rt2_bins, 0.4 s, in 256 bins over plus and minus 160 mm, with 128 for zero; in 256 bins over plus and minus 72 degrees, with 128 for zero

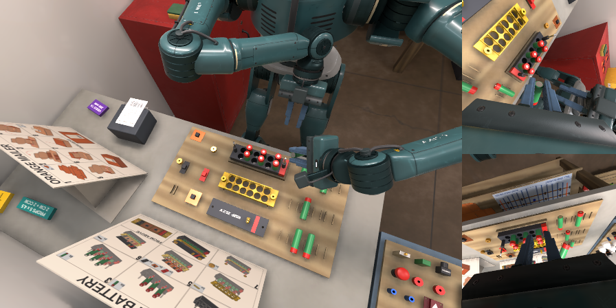R 280 65 140, 45 0 -89, 1 100 1, 23. L 391 97 161, -32 -61 -73, -75 -31 59, 17. Base. Camera 663 97 701, -37 -26 -89, -38 92 -11

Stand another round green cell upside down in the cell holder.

0 128 128 128 128 128 128 202 119 98 138 82 87 113 255 128 128 128
